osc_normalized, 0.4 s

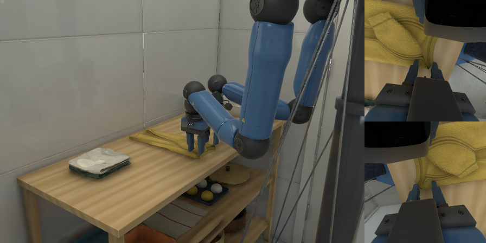R 391 -62 36, 0 12 -99, 100 0 0, 34. L 391 45 35, 0 -12 -99, -100 0 0, 34. Base. Camera -241 1050 526, 54 -78 -31, -82 -58 2

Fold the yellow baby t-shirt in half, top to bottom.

[0.001, 0.000, -0.017, 0.005, -0.005, -0.007, 0.28, 0.000, 0.001, -0.014, -0.010, -0.010, 0.000, 0.27, 0.000, 0.000, 0.000]
